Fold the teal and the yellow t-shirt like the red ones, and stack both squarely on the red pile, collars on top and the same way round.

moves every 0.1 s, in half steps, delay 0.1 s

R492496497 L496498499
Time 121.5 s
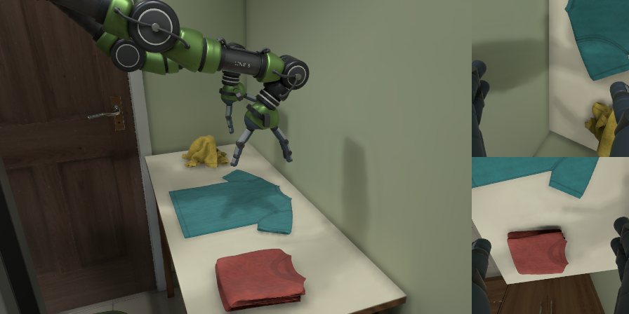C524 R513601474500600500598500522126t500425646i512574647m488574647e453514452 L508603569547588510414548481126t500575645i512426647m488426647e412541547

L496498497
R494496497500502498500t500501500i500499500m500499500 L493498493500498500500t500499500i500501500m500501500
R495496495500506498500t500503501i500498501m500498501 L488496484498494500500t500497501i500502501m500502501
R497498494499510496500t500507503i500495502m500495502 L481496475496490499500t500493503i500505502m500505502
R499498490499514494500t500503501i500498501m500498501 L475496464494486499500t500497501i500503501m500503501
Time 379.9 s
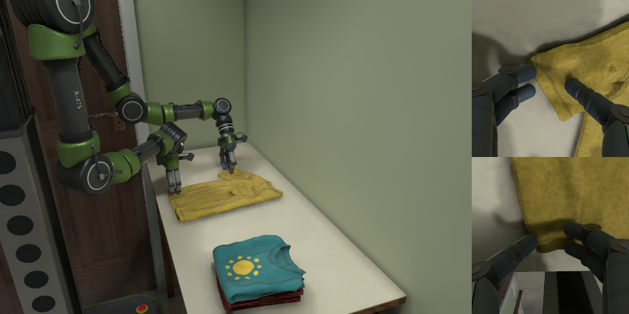C524 R439659541500600500538500408028t500477646i512522647m488522647e405597449 L489659584500600500538500408030t500524646i512477647m488477646e402590568

hold
L498498498
hold
R500500500
R500502500 L498502498
R500504500 L498504498
R498506500 L498506500
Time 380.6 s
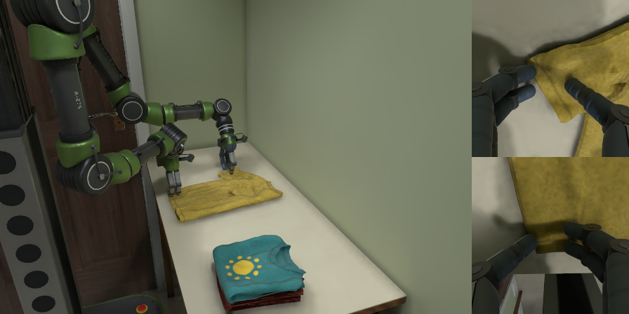C524 R439660541500600500538500408028t500477646i512522647m488522647e405597449 L488660584500600501538501408030t500524646i512477647m488477646e402590568

R498506500 L500506500
R498506498 L498506500
R498506498 L498506498i500499500
hold
Li500501500
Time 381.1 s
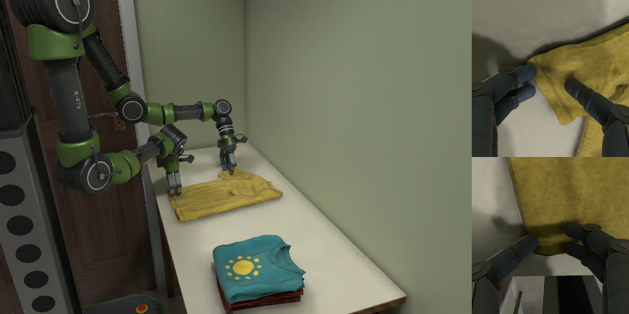C524 R439661541500600500538500407028t500477646i512522647m488522646e405597449 L488660584500600501538501408030t500524646i512477647m488477646e403590568

Rt500505498i500496499m500497499 Lt500496499i500503499m500503499
R498506498t500510497i500492498m500493498 L498504498t500491497i500507498m500507498
R501504496t500516494i500487496m500488496 L501504496t500484495i500512497m500512497
Rt500520492i500484495m500484495 Lt500480491i500516495m500516495
R501502494t500516493i500487496m500487496 L501502494t500483492i500515495m500514495
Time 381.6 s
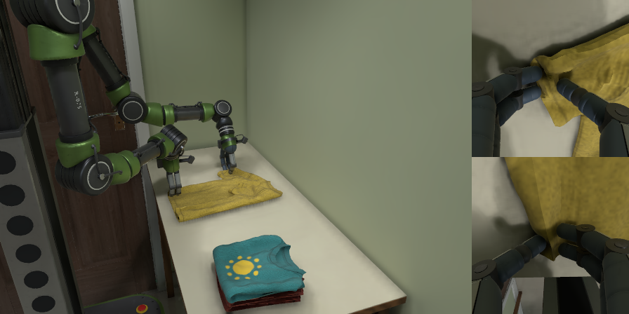C524 R439661541500600500538500407006t500490641i512512644m488513643e405597449 L489661584500600501538501408010t500512642i512485644m488486644e403590568

Rt500509497m500491498 L499502494t500490496i500510497m500509497
R499502494t500505499i500494499m500494499 L499502494t500497501i500504500m500504500
R499504494i500495499m500495499 L499502494t500498501m500503500
Rt500505499m500495499 L499504494t500499501i500504500m500503500
R501506494t500506498i500495498 L499506494
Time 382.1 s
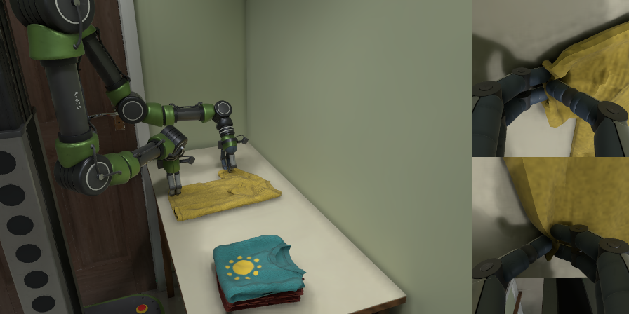C524 R439661541500600500538500408000t500493641i512508644m488509643e405597449 L489661583500600501538501408000t500504640i512491643m488492643e403590568

R501506494i500494498m500494498
R501506492t500509496i500492497m500492497 L501506494t500497499i500505499m500505498
Rt500512494i500490496m500490496 L501506494498500502500t500494498i500507498m500507498
R501506492t500514493i500489495m500488495 L501506492t500491496i500510497m500509496
R501504492t500515492i500488495 L499504494t500488494i500512495m500512495
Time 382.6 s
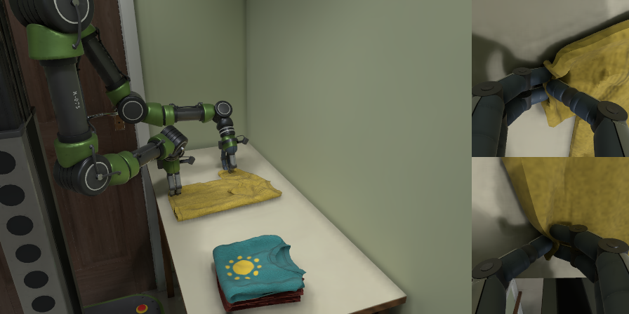C524 R439661540500600500538500408000t500493641i512508644m488508644e405597448 L489661583500600501539500408000t500504640i512492643m488492644e403590568

R501504492m500488495 L499504494t500487493i500513495
R501506492i500488495 L499504494m500512494
R501506492m500487495 L499504492t500487493i500513495
Ri500488495
hold
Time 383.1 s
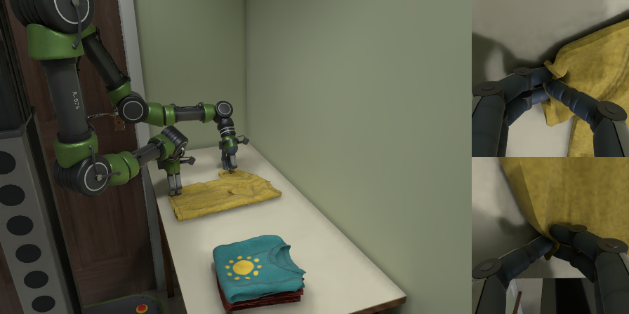C524 R440661539500600500538500408000t500493641i512507644m488508644e404597448 L490661582500600500539500408000t500504640i512493643m488493644e403590568

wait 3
R499504496 L498502498
R499502496500500502500 L498496498502500502500
R499500496502500502500 L499488496
R499496496504500503500t500516492 L499480494504500503500
R499492494508500503500 L501468490504500501500i500513494m500512494
R499488494510498503500i500487494 L504460486506500501500t500486493
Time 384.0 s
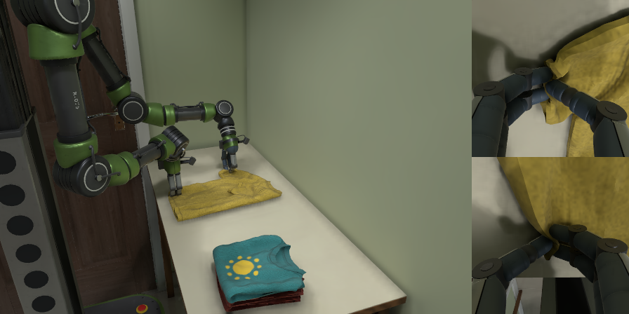C524 R440661539499600501538501408000t500493641i512507644m488508644e404597448 L490660581499600501539502408000t500504640i512493644m488493644e403590567

R501486494512500504500 L507456481506500503500
R501484494512500504500m500486494 L509454477508500503500
R501486494513500506500 L511458475510500503500i500514494m500513494
R501484494515500506500 L512462471510500503500
R501486492517500506500 L515466464512500504500
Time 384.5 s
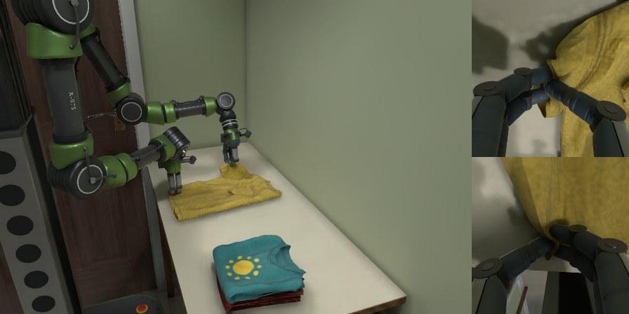C524 R440658538496599509538510408000t500494642i512507644m488508644e402597445 L492651577498600507538507408000t500504641i512493644m488493644e403590565

R501486490517500506500 L518470458516500504500
R504488486519500509500 L519474450518500504500
R504488486519500509500 L521476446518500504500
R504490486519500509500 L524480445518500502500
R504492486519500507500 L524486445518500502500
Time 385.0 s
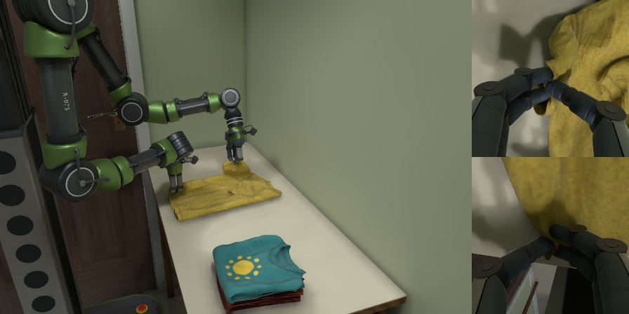C524 R441655536490597522537525410000t500494642i512507644m488508644e398596442 L496645569494598518538518409000t500504641i512493644m488493644e407589561

R504496486521500507500 L521496446518500502500
R504498484521500507500 L521500446518500504500
R504500484523500509500 L521506446520500505500
R506500485521500509500 L521512448520500505500
R506502487521500509500 L521514450520502503500
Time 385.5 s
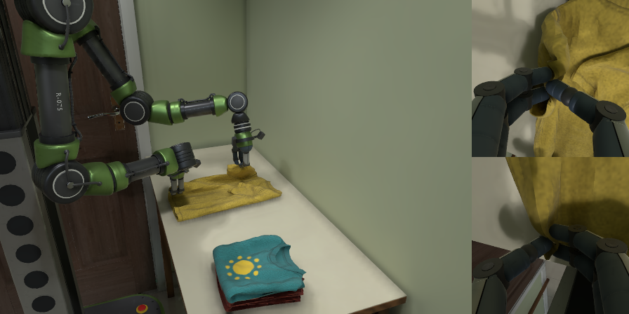C524 R442654534484591537535540416000t500493642i512507644m488508644e394596440 L501644557491595531537532413000t500504641i512493644m488493644e413587555

R504502486521500509500t500517491 L518516454520502503500
R504502486521500509500 L516518460518500502500
R502504486521500509500 L513520465516500502500
R502506488519500509500 L510522469514500502500
R502508488519500507500 L510524473512500500500
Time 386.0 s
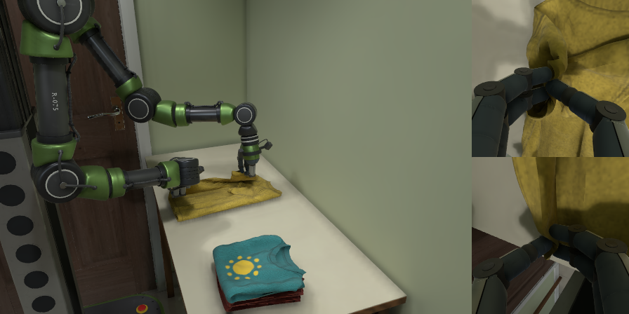C524 R443655531478583551532556423000t500493642i512507644m488508644e392595441 L505648548489589544536545418000t500504641i512493644m488493644e420582548

R503510490519500507500 L509526477512500500500
R503512492517500506500 L507524481510500499500
R503510494513500506500 L504520486508502501500
R501508496512500504500 L501516490506502501500
R499506496508500503500 L501512494
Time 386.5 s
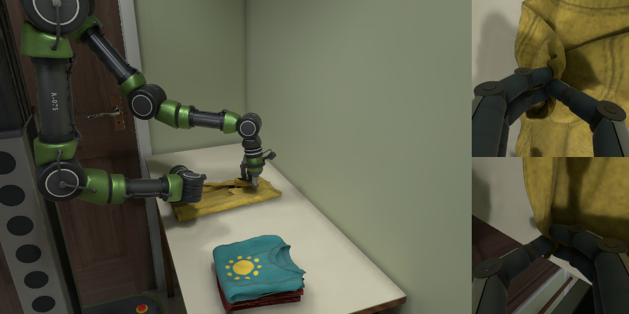C524 R444657529474574562528567432000t500493642i512507644m488508644e393596444 L507653543488585552535553423000t500504641i512493644m488493644e425578544

L499508496502500500500
hold
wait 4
R498500502 L498498502
L497498504
hold
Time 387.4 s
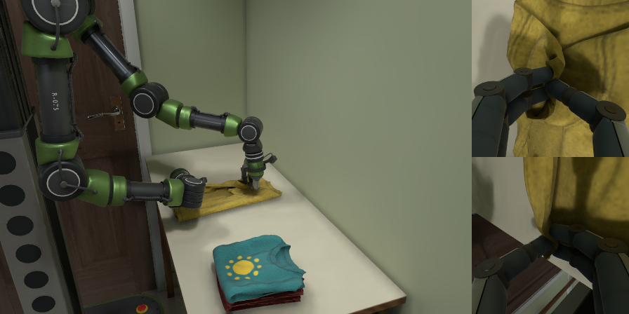C524 R444657529473571565527570434000t500493642i512507644m488508644e393596444 L508655542488584554535554423000t500504641i512493644m488493644e426577543

R498500502
hold
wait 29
R498498498502500500500 L499498494496500497500
R499496496 L500496486492500497500
R499496494 L500496484488500496500
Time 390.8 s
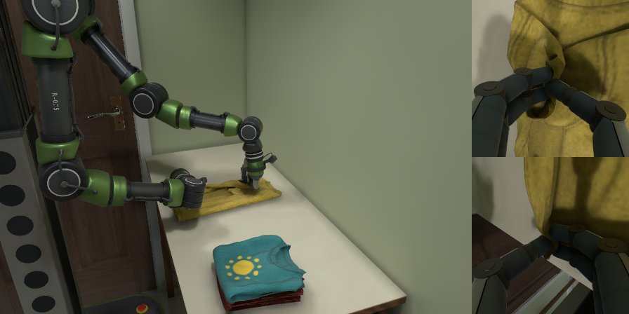C524 R444658529473571565527570434000t500493642i512507644m488508644e394596444 L508655542488584553535553423000t500504641i512493644m488493644e426577543

R499496494t500515492i500488495m500488495 L500494486486500496500t500488494i500512495m500511495
R501498496t500512494i500490496m500490496 L497496492486500496500t500492497i500509497m500508497
Rt500511495i500491497m500491497 L497496495485500494500t500493497i500508497m500507497
R500500498t500507497i500495498m500495498 L496498497483500494500t500497499i500504498m500503498
Rt500497501i500503501m500503501 L498498500483500494500t500506502i500497500m500497500
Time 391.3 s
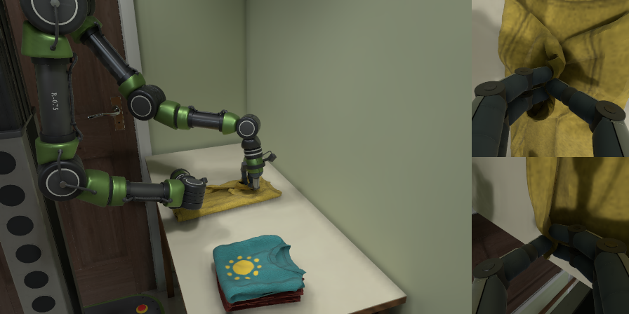C524 R444657528472571565527571435000t500493642i512507644m488508644e393596444 L508654539491589544537544418000t500504641i512493645m488493645e423579545

Rt500491503i500508502m500508502 L498498502482500496500t500513504i500491502m500491502
Rt500489503i500509502m500509502 L498498502484500496500t500513504
R498498500t500489502i500510501m500510501 L498498500484500496500t500512503i500490502m500489502
Rt500495501i500505501m500505501 L498500500483500494500t500505501i500495501m500495501
R498498498t500496500i500504500m500504500 L498498500479500493500t500506500i500493500m500493500
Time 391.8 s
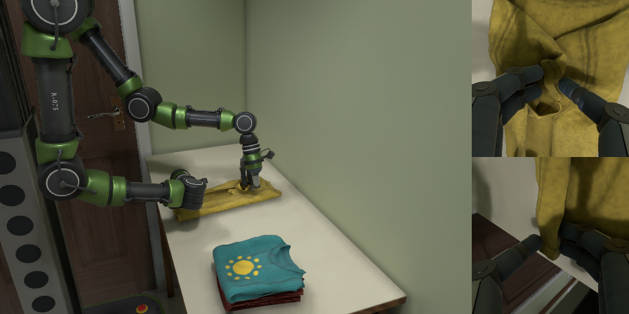C524 R444657527473571565527571435019t500481646i512517646m488518646e393596444 L508654539495594532538532413019t500519646i512483647m488483647e420582548

R499498494t500497500i500503500m500503500 L498498500475502492500t500503500i500497500m500497500
R501496492m500502500 L498498500473502492500t500506500i500494500m500494500
R502494488t500498500i500503500m500502500 L496500501473500494500t500503500i500497500m500497500
R504492486 L498498500473500494500t500506500i500494500m500494500
R504490484t500498500i500502500m500502500 L498498500473500494500t500503500i500497500m500497500
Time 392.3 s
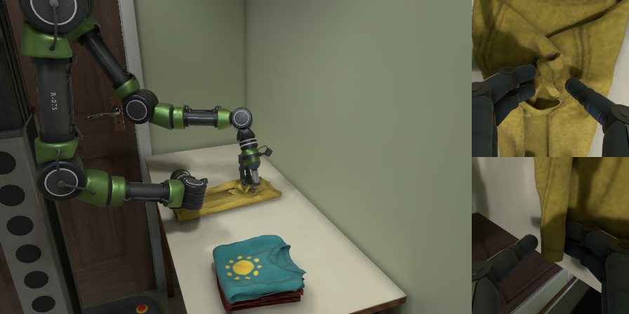C524 R445656526472571565527571435027t500478646i512521647m488521647e393596445 L508654538500599514539513409032t500525646i512476647m488476647e416585552

R506490485 L498498498471500492500t500506500i500493500m500493500
R506488485i500501500m500502500 L498498498473500492500t500503500i500497500m500497500
R506488483496500497500m500501500 L501498496479500493500t500504500i500496500m500496500
R506488483492500497500 L501498494
R509486481491500495500 L501500490492500499500
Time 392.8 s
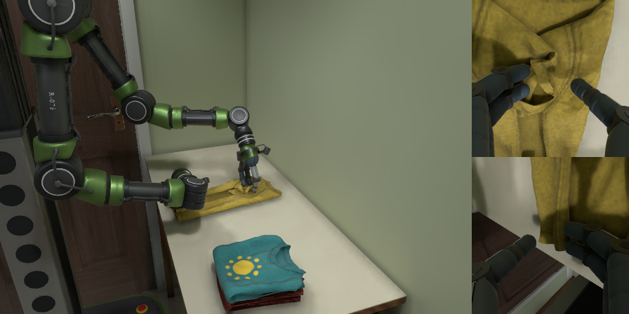C524 R446654522473572564528570434030t500476646i512523647m488523647e392596445 L508654537505600495539493408044t500531646i512470647m488470647e414586555

R513486482489500494500t500499500i500501500m500501500 L502500486494500499500i500499500
R513484480489500494500 L504500484m500499500
R513484480488500496500 L504500482496500499500t500501500i500499500
R515480478488500496500 L507498481496500499500m500499500
R517480478489500494500 L507498479494500497500
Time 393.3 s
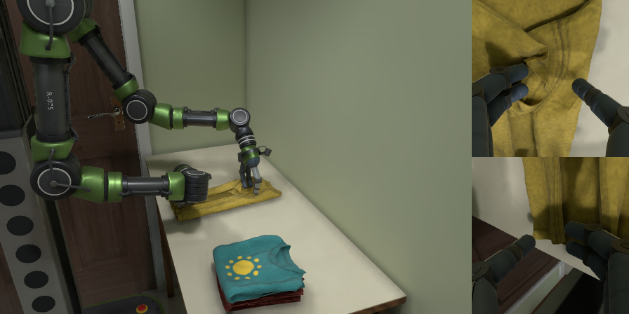C524 R449651518476577558530563429032t500475646i512524647m488524647e390595445 L509655534505599491539490408047t500533646i512469647m488469647e414586555

R519478476489500494500 L507498477494500497500
R520478474489500494500t500499500i500501500m500501500 L508500475t500501500i500499500m500499500
R522476473488500496500 L508500471494500499500
R522476473488500496500 L510500471
R524476473489500494500 L510500469494500499500
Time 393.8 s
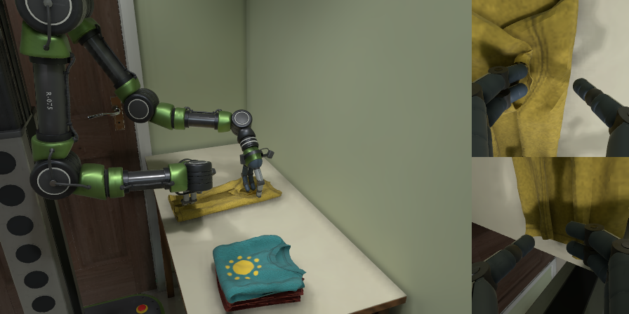C524 R454647512478583552532556423033t500474646i512524647m488525647e390595446 L512655528506599487539486409049t500534646i512468647m488468647e416585554

R524476473489500494500 L510500471
R515482482 L507500479496500497500
R507490491
hold
hold
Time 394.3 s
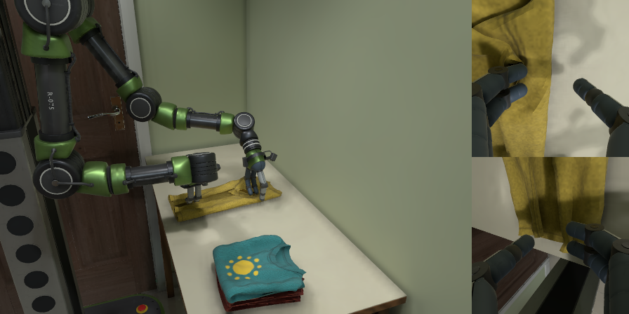C524 R458643508481586547533551420034t500474646i512525647m488525647e391596447 L514655524507599485538483409049t500534646i512468647m488468647e419583553

hold
R502498498 L498494502
R507496495498500498500 L498488502t500499500
R517492490496500497500 L497478504500500498500
R528488488495500495500 L499468508i500501500m500501500
R542486490493500495500 L498462514501502496500t500499500
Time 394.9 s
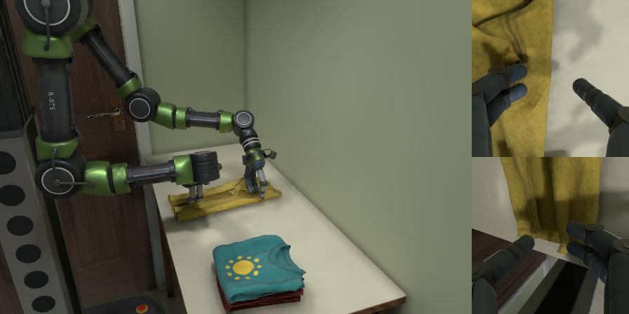C524 R460643507481587546534549420034t500474646i512525647m488525647e392596447 L514653524508599485538483409049t500533646i512468647m488468647e418583553

R553486493493500493500 L499460522503502494500
R562488503491498491500 L498466532503504494500t500495499i500503499m500503499
R569490512491498489500m500499500 L494472542503504494500t500497500i500503500m500503500
R576492519492496487500 L492478555503506494500t500495499i500504499m500504499
R582492521492496487500 L491482565505506495500t500499500i500502500m500502500
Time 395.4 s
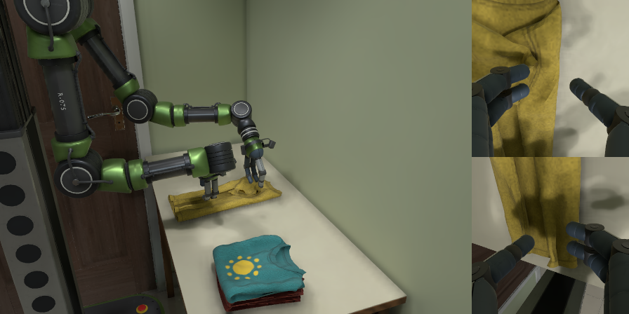C524 R473640506486590540537542417034t500474646i512525647m488525647e402597450 L514646530511598486536483408042t500529645i512470647m488471646e415585554

R584492524492496487500 L490484573505506495500t500497500i500502500m500502500
R584492524492496487500t500501500i500499500 L490486575505506495500t500501500i500499500m500499500
R584494524492496487500 L490488573505508495500t500497500i500502500m500502500
R582494523492496487500 L491492567505508495500t500499500
R577496525492496487500 L494494558505508495500t500496499i500503500m500503500
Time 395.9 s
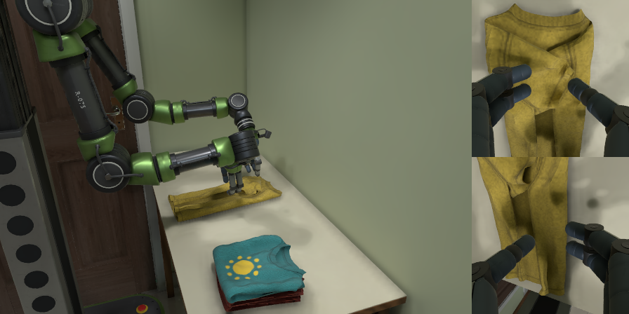C524 R492639511494594534544533416032t500475646i512524647m488524647e418596454 L512643546515598489530485406037t500527645i512472646m488473646e412587559

R573498524491496489500t500501500m500499500 L495496548505506495500t500500501
R569500526491496489500 L499498540505506495500t500497500
R567504529489496488500 L499500534505504497500t500500501i500501500m500501500
R562508535489494488500 L502504531505504497500
R559512540491494489500i500499500 L502506529505504497500i500499500m500499500
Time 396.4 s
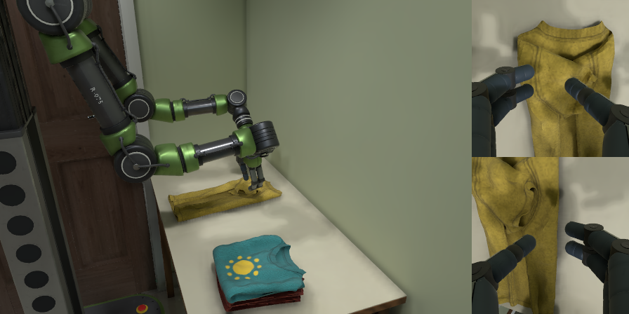C524 R508640517501596528549524416031t500476646i512524647m488523647e433592459 L512643556518598491525487404033t500525646i512475646m488475646e412587562

R557516544491494489500 L504508527505506497500i500501500m500501500
R554518546491496489500 L505510525505506497500t500499499i500502500m500502500
R550520547491496489500 L505512521504506499500t500496499m500502500
R544522546491496489500 L504512515504504499500t500499500
R537520541493496491500 L505512511504504499500t500497499i500501500m500501500
